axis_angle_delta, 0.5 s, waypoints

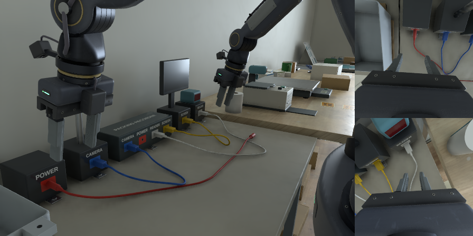R 529 -311 92, 26 -5 -97, -40 -91 -6, 30. L 544 320 134, 21 0 -98, -1 -100 0, 60. Base. Camera 163 616 322, 49 -82 -29, -85 -52 2

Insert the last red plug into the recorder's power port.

right position: -8.7 3.6 -0.5; rotation: 0.04 0.11 -0.99 45.3
left position: -4.6 0.1 3.3; rotation: 0.20 0.96 0.19 0.3
base: 0.0 0.0 0.0
